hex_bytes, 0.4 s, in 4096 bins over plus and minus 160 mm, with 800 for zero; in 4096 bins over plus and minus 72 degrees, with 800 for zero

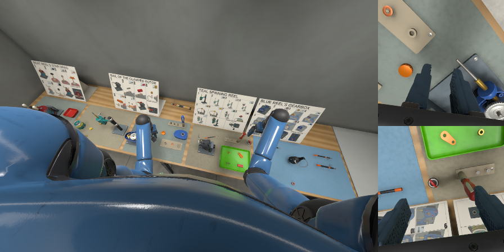R 435 732 332, 0 100 0, -98 0 21, 94. L -257 823 361, -1 100 0, -92 -1 -38, 30. Base. Camera 936, 0 88 48, 100 0 0

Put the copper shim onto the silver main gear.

800800800800800800000A3F424971806805858AD6800800800
